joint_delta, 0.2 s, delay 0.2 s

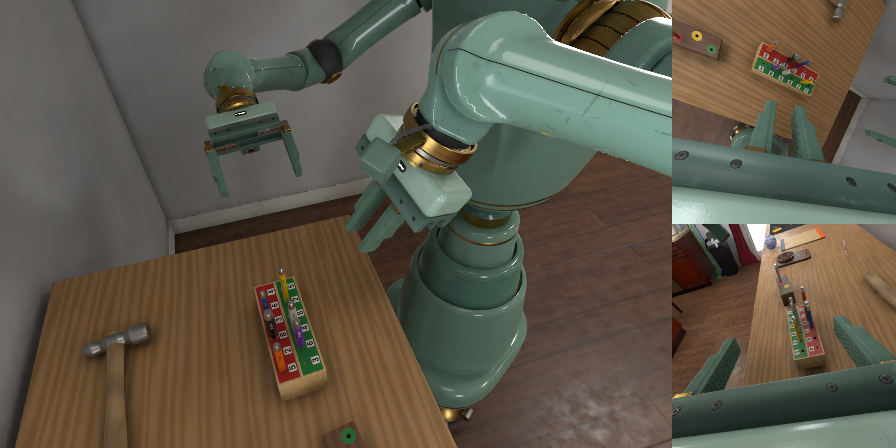R joints 59 6 -45 75 -107 75 -70, 520 118 214, -6 93 -35, 100 4 -6, 105. L joints -35 98 56 127 -113 86 -144, 429 337 278, 43 -16 -89, 21 -94 27, 19. Torso joints 359. Camera 540 654 620, -17 -69 -70, -96 28 -4

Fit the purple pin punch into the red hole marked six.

R536450477426486481470500 L485616493497417497470500
